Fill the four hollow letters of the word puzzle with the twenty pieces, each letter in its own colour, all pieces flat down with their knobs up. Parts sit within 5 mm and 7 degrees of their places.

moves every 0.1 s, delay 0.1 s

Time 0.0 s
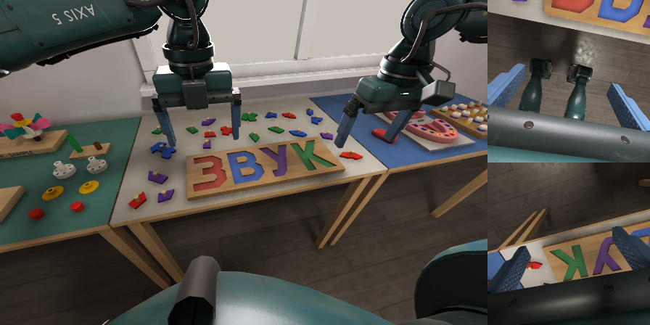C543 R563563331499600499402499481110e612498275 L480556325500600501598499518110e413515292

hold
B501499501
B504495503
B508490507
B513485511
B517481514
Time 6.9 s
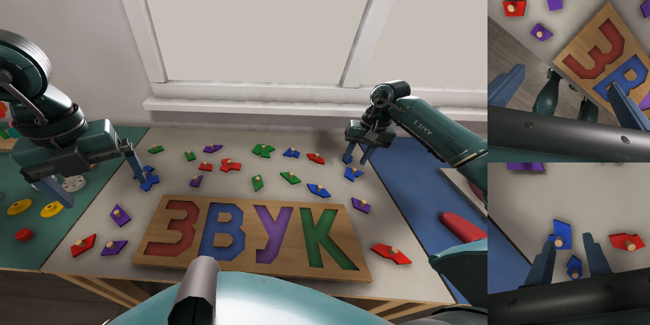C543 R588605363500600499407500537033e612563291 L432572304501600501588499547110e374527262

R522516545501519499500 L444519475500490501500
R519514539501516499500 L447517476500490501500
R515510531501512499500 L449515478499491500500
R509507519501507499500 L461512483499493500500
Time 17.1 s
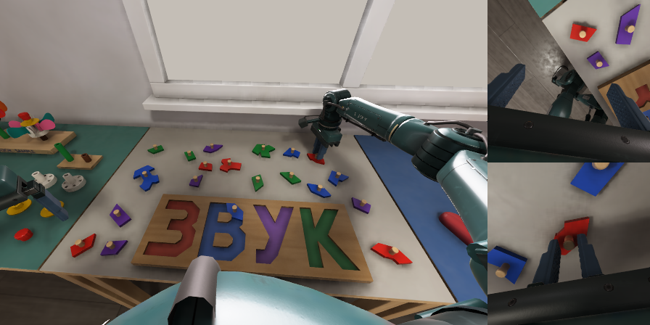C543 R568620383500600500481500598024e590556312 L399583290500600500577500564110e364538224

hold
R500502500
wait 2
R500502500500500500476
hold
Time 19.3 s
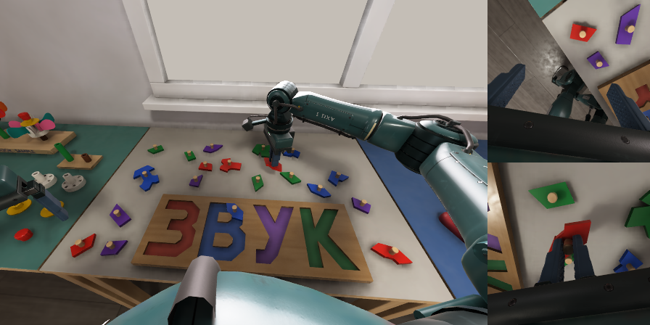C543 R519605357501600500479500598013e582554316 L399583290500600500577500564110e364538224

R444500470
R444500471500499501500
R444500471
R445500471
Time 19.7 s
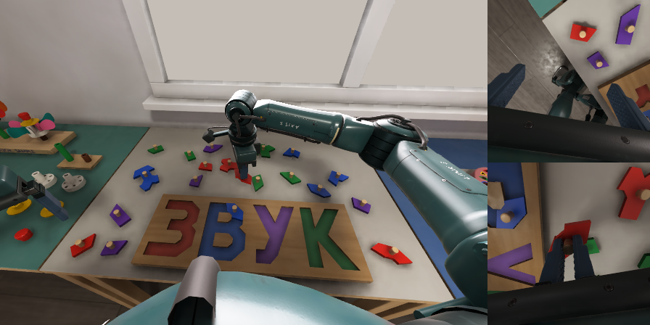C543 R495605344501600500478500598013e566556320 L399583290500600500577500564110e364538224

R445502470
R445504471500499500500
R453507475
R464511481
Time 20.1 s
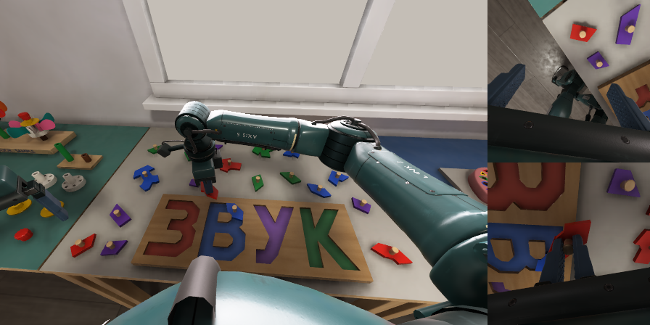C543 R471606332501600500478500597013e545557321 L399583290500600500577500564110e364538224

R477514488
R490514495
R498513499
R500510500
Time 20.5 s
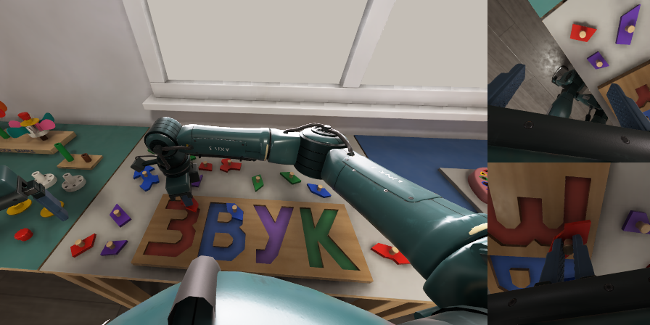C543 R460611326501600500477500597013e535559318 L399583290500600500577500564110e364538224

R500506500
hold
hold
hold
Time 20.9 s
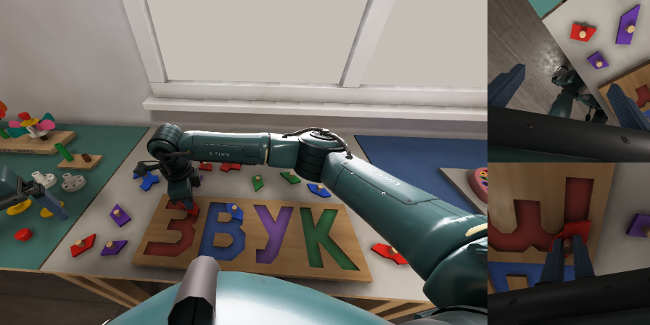C543 R460614326500600500477500597013e535560318 L399583290500600500577500564110e364538224

R500500500500498500500
R500501500500496500500
R500502500
R500503500
R500504500
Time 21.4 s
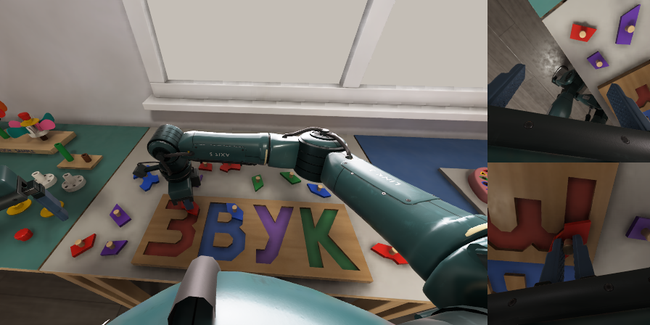C543 R460614326500600500474500597013e535560318 L399583290500600500577500564110e364538224

R500505500
R500507500
R500508500
hold
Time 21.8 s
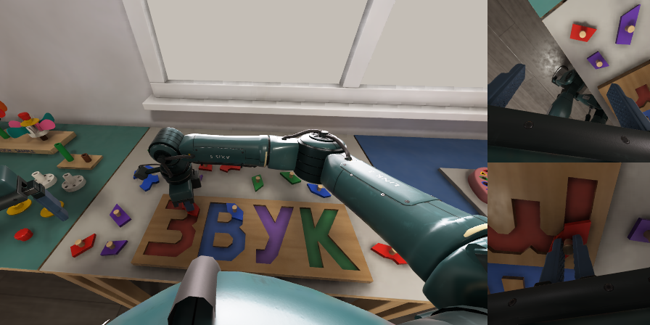C543 R460617326500600500474500597013e535561317 L399583290500600500577500564110e364538224

hold
hold
R500501500500500500511
hold
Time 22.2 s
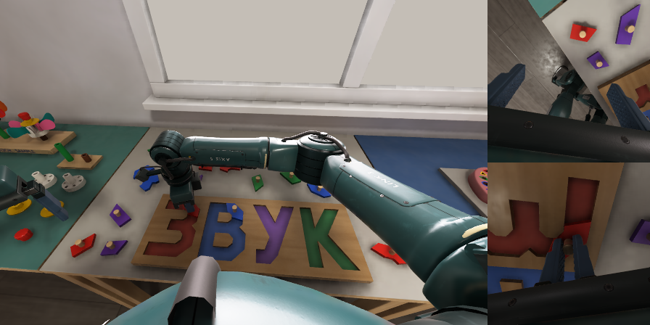C543 R460618326500600500474500597013e535562317 L399583290500600500577500564110e364538224

hold
hold
R501495500
R501484500
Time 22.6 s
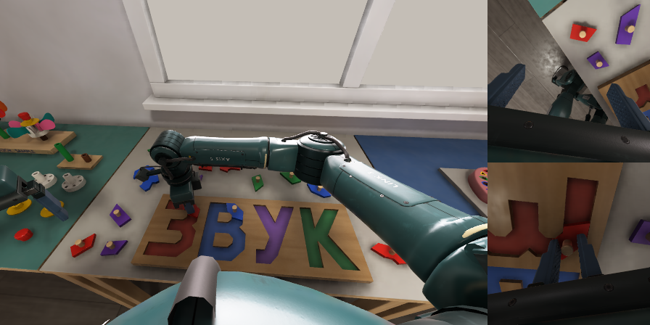C543 R460618326500600500474500597024e535562317 L399583290500600500577500564110e364538224

R504477507500506500500
R509480517500515500500
R516486531500526500500
R523493544500536500500
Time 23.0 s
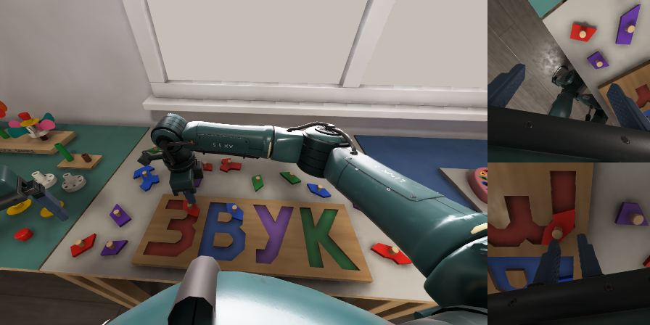C543 R463610331500600500489500599024e536558319 L399583290500600500577500564110e364538224

R528497553500544501500
R530500557500547501500
R530501557501547500500
R529502555501546500500
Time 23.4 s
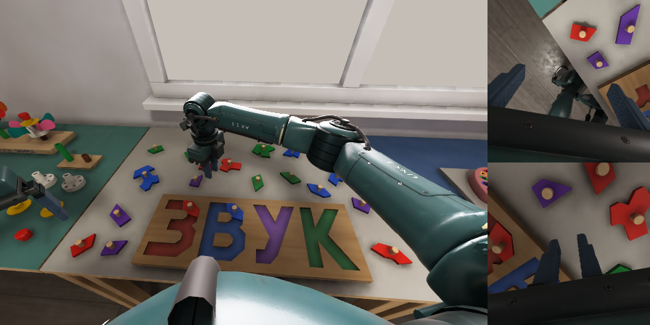C543 R475609354500600499552501586024e542556320 L399583290500600500577500564110e364538224

R525505548501540500500
R519510538501531500500
R511511523501519500500
R505509510501509500500
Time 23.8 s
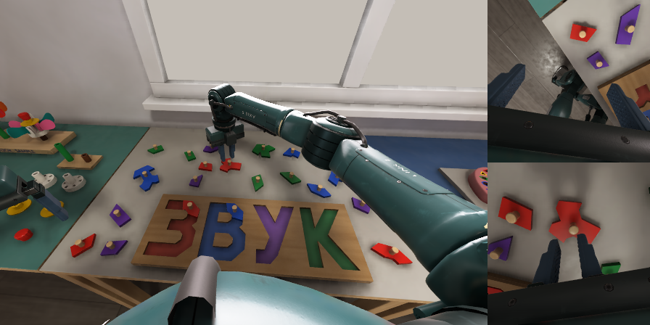C543 R485612372500600499588500547024e539554320 L399583290500600500577500564110e364538224

R501506503
hold
hold
hold
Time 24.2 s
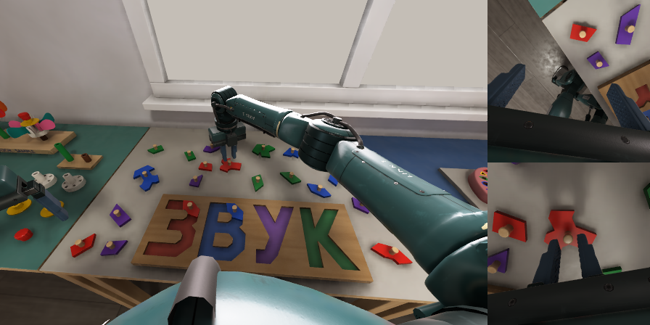C543 R486614374500600500591500542024e537555320 L399583290500600500577500564110e364538224

hold
R500505499
R500509499
R500514500
R499516500
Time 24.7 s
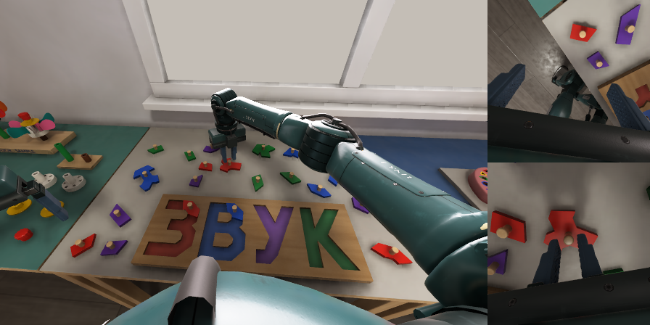C543 R485616374500600500590500543024e537556320 L399583290500600500577500564110e364538224

R499513500
R500508500
hold
hold
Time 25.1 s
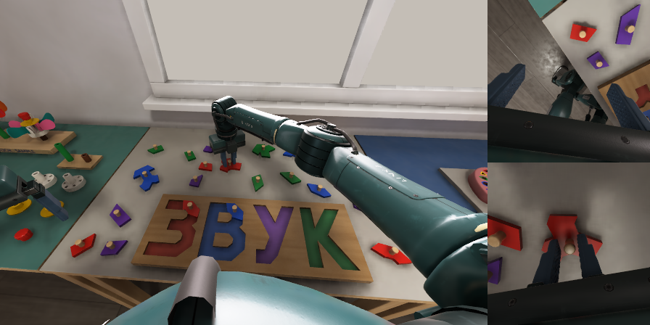C543 R485621374500600500590500543024e536558319 L399583290500600500577500564110e364538224

hold
R500500500500500500476
hold
hold
hold
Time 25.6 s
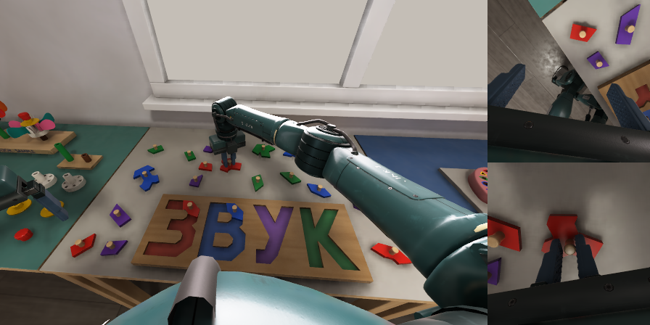C543 R485621374500600500590500543014e536558319 L399583290500600500577500564110e364538224

hold
hold
R500492500
R500478500500499500500
R498469496500493500500
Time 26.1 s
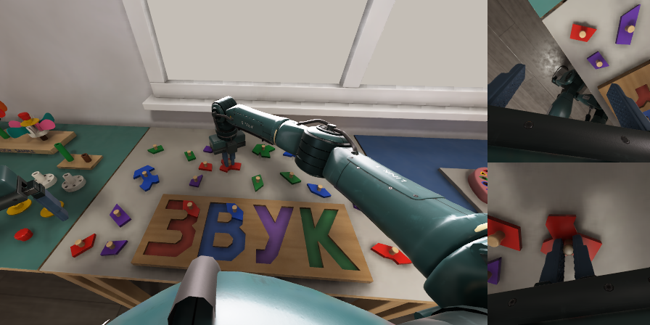C543 R485620374500600500590500543013e536558319 L399583290500600500577500564110e364538224

R495470489500484500500
R491477480499471500500
R488484472499458499500
R485492466499450499500e509503500
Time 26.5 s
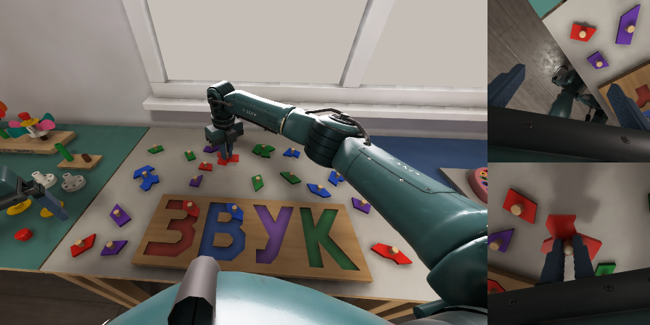C543 R483608369500600500577500564013e541553321 L399583290500600500577500564110e364538224

R484497464500447500500
R485500464499446500500
R485500465499445499500
R483500464499444499500
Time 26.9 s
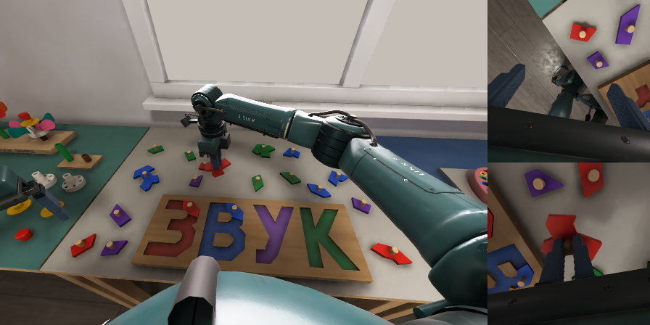C543 R477606354500600500511500599013e544554321 L399583290500600500577500564110e364538224

R483500464499445500500
R484500464499446500500
R484500465500446500500
R484500465500446500500
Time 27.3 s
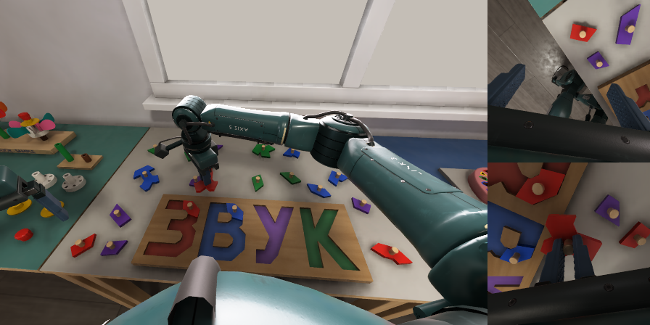C543 R470606338500600500434500575013e543554321 L399583290500600500577500564110e364538224

R484501464499446499500
R484501464499446499500e486501497
R484503465500446500500e486501497
R487506470500453500500e488501497
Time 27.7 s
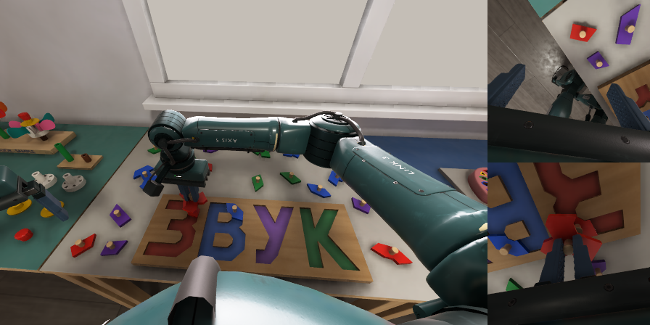C543 R463606323500600500400500504013e538553320 L399583290500600500577500564110e364538224

R490510476500464499500e489504496
R494513485500478500500
R497514494499490500500 L500501500
R499512499499497500500
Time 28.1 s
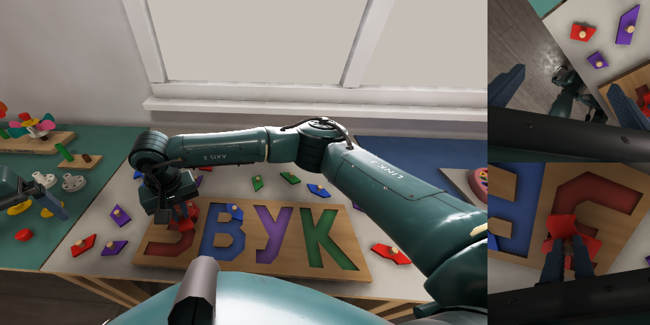C543 R458610312500600500413500451013e533555319 L399583290500600500577500564110e364538224

R500508500
R500505500
hold
hold
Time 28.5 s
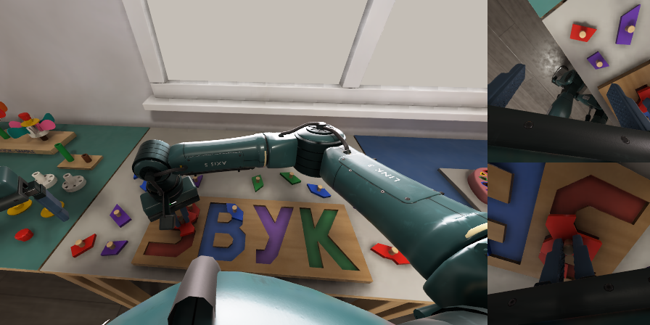C543 R458614312500600499414500449013e533557318 L399583290500600500577500564110e364538224

hold
R500502500
R500504500
R500505500500501500500
R500505500
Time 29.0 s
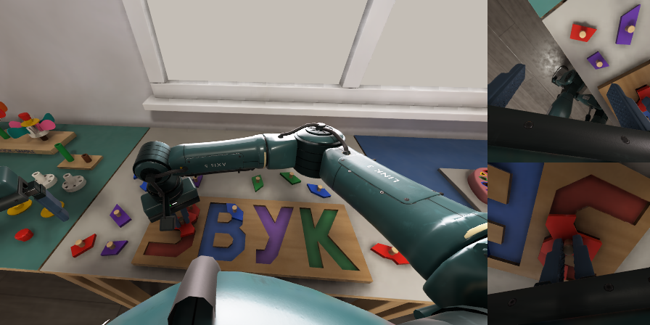C543 R458615312500600499414500449013e533557318 L399583290500600500577500564110e364538224

R500507500
R500508500
R500505500
hold
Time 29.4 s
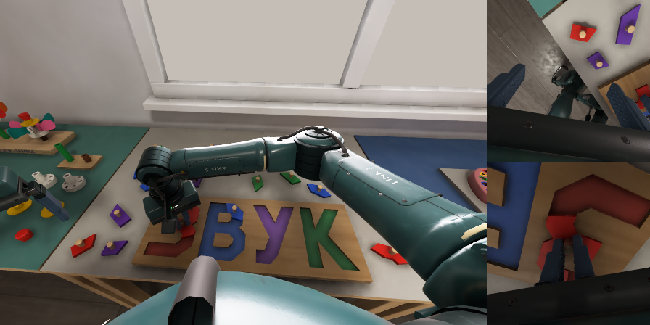C543 R458618312500600499414500450013e533559318 L399583290500600500577500564110e364538224

hold
R500501500500500500511
hold
hold
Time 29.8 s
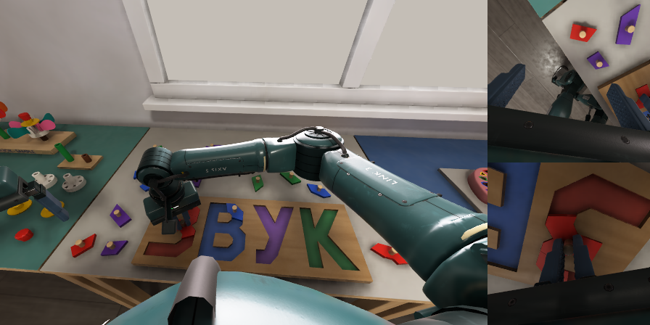C543 R458618312500600500414500450016e533559318 L399583290500600500577500564110e364538224

hold
R500494500
R500482500
R506476506500502500500
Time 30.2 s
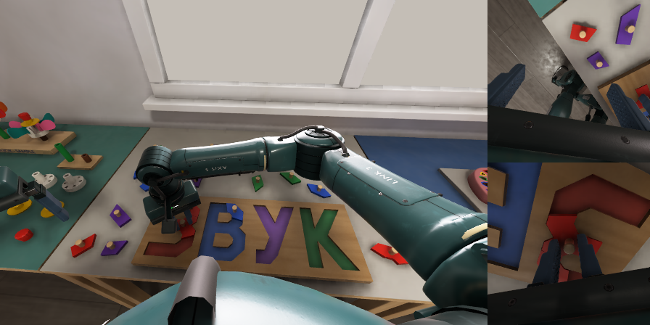C543 R458616312500600499414500450024e533558318 L399583290500600500577500564110e364538224

R516478514500506500500
R529484525500511500500
R540491536500516500500
R548497543500519500500
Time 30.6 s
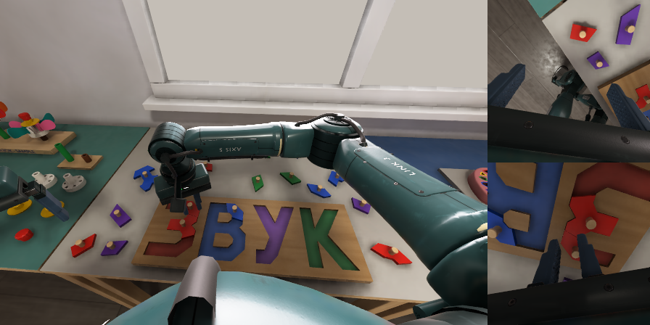C543 R467608320500600500408500460024e540554321 L399583290500600500577500564110e364538224

R551499546500520500500
R552500547500521500500
R552500546500521500500
R552500546500520500500
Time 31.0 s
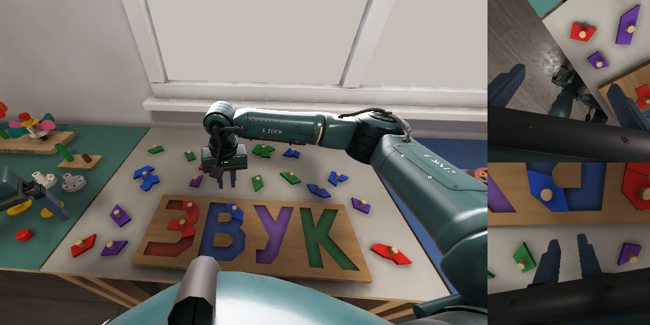C543 R489608340499600500401499490024e560553322 L399583290500600500577500564110e364538224

R552500546500520500500
R552500546500521499500
R551500546500521499500
R551500547501520500500
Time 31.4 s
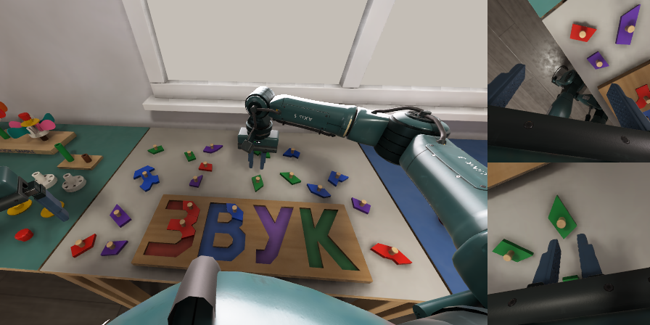C543 R512608360500600499402500521024e574551320 L399583290500600500577500564110e364538224

R551500546501520500500
R551501545500520499500
R549504544500520500500
R543508539501517500500
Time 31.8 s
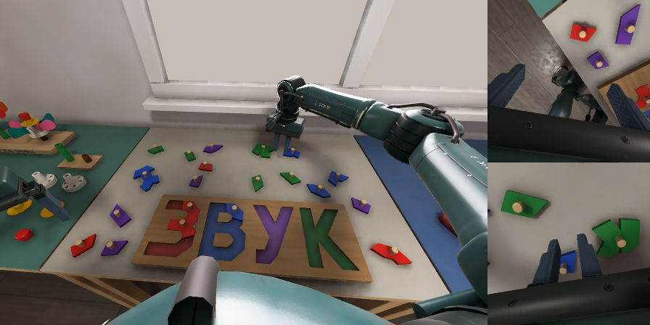C543 R534608380500600499413500549024e577550319 L399583290500600500577500564110e364538224

R534512530501513499500
R520513519501508499500
R508512509
R501508503
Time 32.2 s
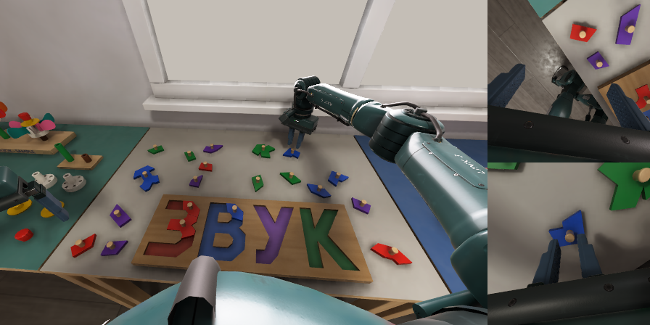C543 R547613391500600500423500564024e571551320 L399583290500600500577500564110e364538224

R499503501500500500500
hold
hold
hold
R500500500
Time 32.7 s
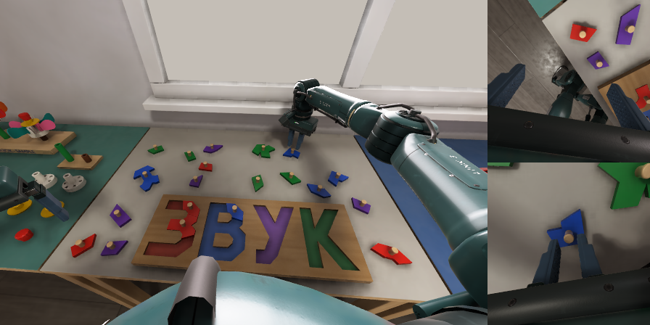C543 R547614391500600500423500564024e570551320 L399583290500600500577500564110e364538224

R500501500
R500505500
R500509500
R499514500
R499517500
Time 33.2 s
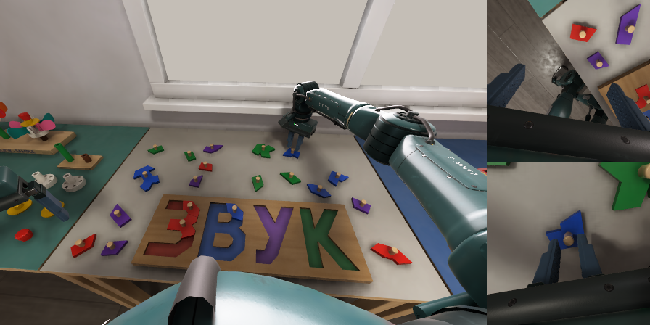C543 R547617391500600500423500564024e569552320 L399583290500600500577500564110e364538224

R500514500
R500507500
R500503500
hold
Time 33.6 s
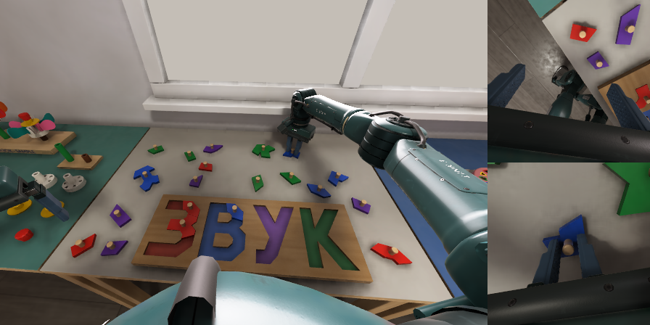C543 R546622391500600500423500564024e568555320 L399583290500600500577500564110e364538224

hold
R500501500500500500476
hold
hold
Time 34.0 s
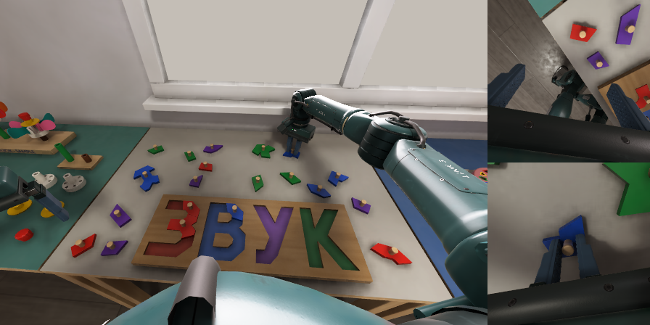C543 R546622391500600500423500564016e567555320 L399583290500600500577500564110e364538224

hold
R500498500
R500485499
R498470498
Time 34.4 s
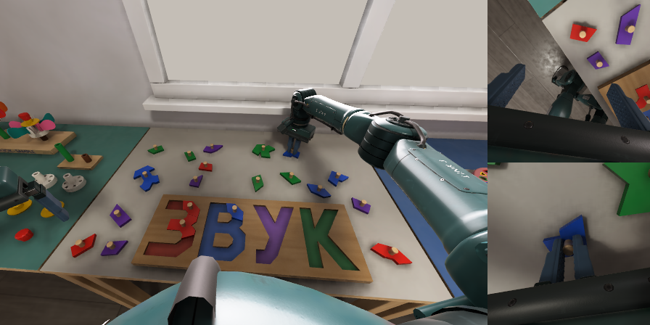C543 R546621391500600500423500564013e568555320 L399583290500600500577500564110e364538224

R490466491500498500500
R481472481500495500500
R470480470500492500500
R461486462500489500500
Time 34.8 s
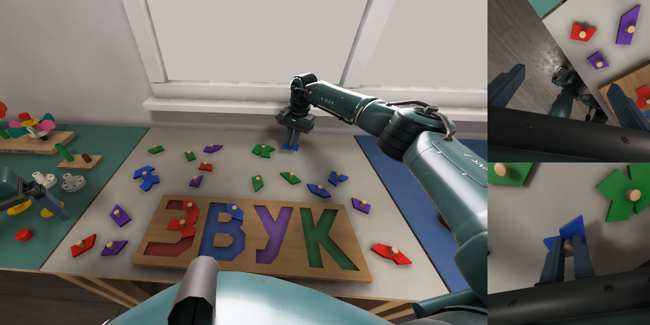C543 R541608386500600500420500560013e575550319 L399583290500600500577500564110e364538224

R456493457499488500500
R454498455499488500500
R454501455499487500500
R454501455499487500500
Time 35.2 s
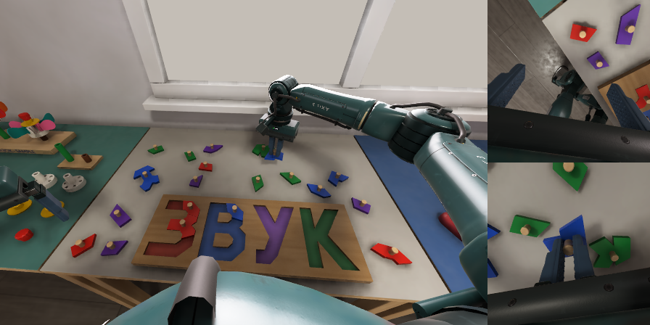C543 R522605367500600500411500545013e579549318 L399583290500600500577500564110e364538224

R454501455499488500500
R454501455500488501500
R455501456500487501500
R454501456499487500500
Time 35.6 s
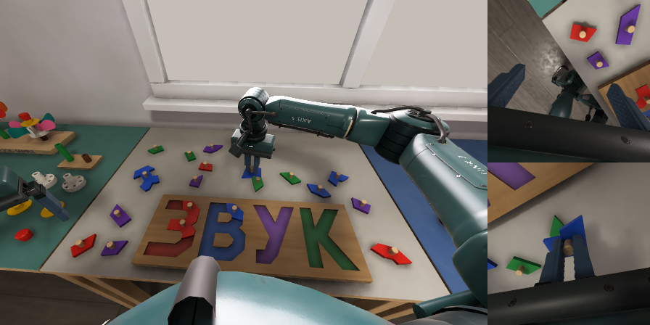C543 R502605348500600500404500527013e573551320 L399583290500600500577500564110e364538224

R455502456499488500500
R457505458500489500500
R466509467500491500500
R476513477500493500500
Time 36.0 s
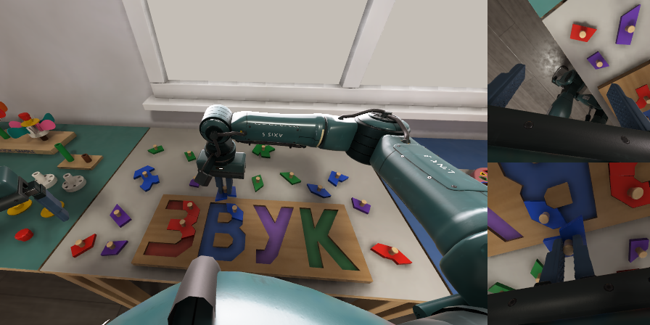C543 R484607329500600500400500510013e560553322 L399583290500600500577500564110e364538224

R487515488
R495515495
R499511499500500501500
R500507500
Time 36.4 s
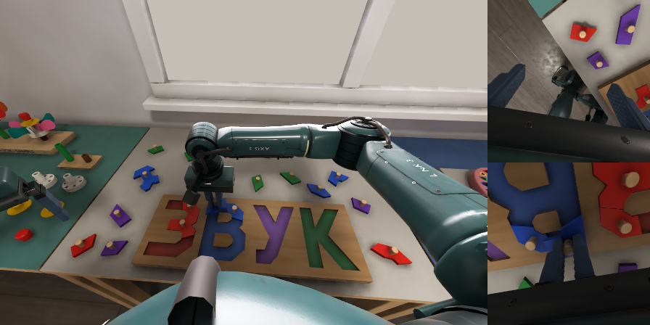C543 R479613325500600500400500505013e554556321 L399583290500600500577500564110e364538224

R501504501
hold
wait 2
R500501500
R500503500
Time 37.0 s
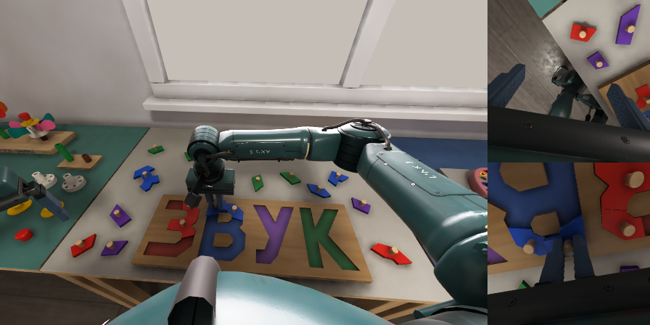C543 R479614325500600500400500505013e554557321 L399583290500600500577500564110e364538224

R500505500
R500506500
R500507500
R500508500
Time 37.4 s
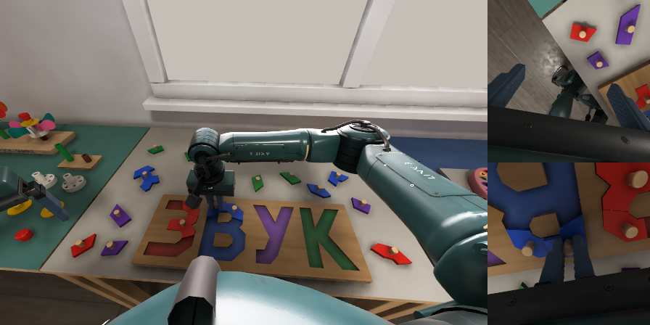C543 R479616325500600500400500505013e554558321 L399583290500600500577500564110e364538224

hold
hold
hold
R500501499500500500511
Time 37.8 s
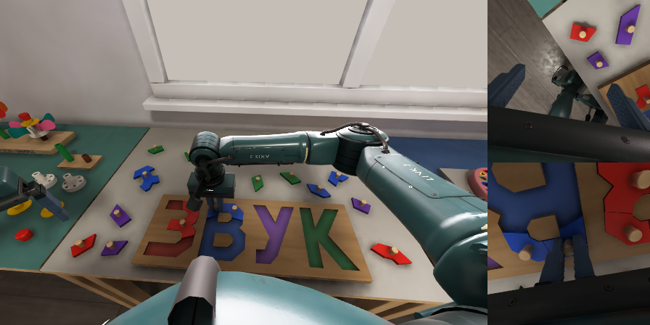C543 R479618325500600500400500505013e554559321 L399583290500600500577500564110e364538224

hold
hold
hold
R501494500
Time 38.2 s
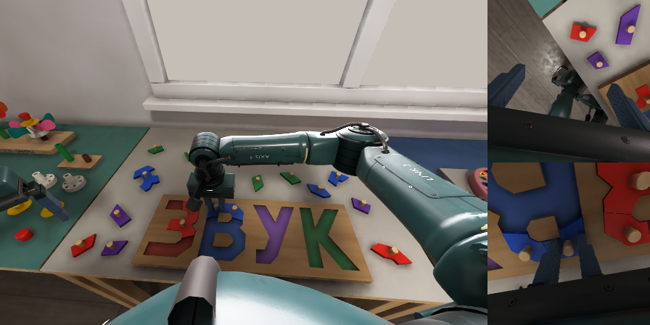C543 R479618325500600500400500505023e554559321 L399583290500600500577500564110e364538224

R502483501
R507475503500502500500
R518477506500504500500
R533484511500508500500e531495499
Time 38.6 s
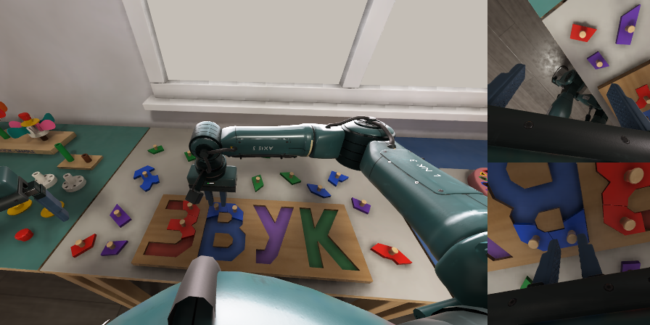C543 R481611326500600500400500507024e555556321 L399583290500600500577500564110e364538224

R547492516500512500500
R556497519500515500500
R559499520500516500500
R559500519499515500500
